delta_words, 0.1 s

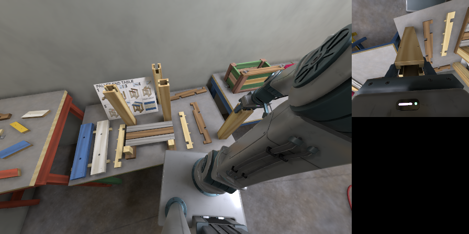R 343 492 348, -1 98 21, -100 0 -7, 57. Base. Camera 819, 0 85 53, 100 0 0

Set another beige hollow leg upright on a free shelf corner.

R up 18 away 1 tipaway 0 close 10 B500500500
